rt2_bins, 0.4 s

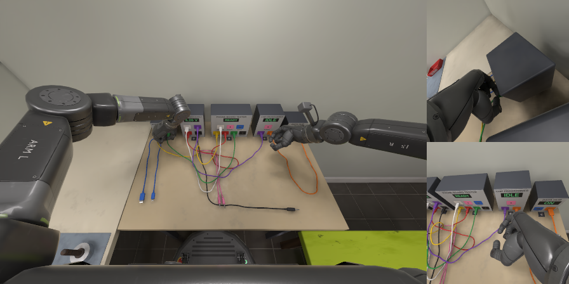R 436 -219 912, -16 65 -74, 92 -17 -34, 8, tips 17 31 106, 18 64 108, 7 44 74, -10 40 66, -22 39 60. L 533 217 825, 4 -6 -100, 3 -100 6, 0, tips 13 -37 106, 19 -51 109, 7 -45 63, -10 -43 56, -22 -41 51. Base. Head 0 50. Camera 80 -1 1385, 62 0 -79, 0 -100 0

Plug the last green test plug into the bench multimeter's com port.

0 129 128 128 128 128 128 234 128 128 128 128 128 128 128 128 128 128 128 128 128 128 128 125 128 127 128 128 128 255 128 128 128 128 128 128 128 128 128 128 128 128 128 128 128 129 128 128 128 128
